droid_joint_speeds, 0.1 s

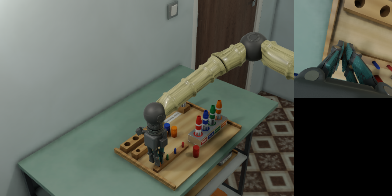R joints 98 13 68 89 99 70 -105, 751 113 53, -1 0 -100, -5 -100 0, 8. Torso joints 653. Camera 42 979 1105, 54 -63 -56, -77 -64 -3

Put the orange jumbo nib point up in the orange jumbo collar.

[0.05, 0.01, 0.03, 0.02, 0.04, 0.04, 0.00, 0.94, 0.001]
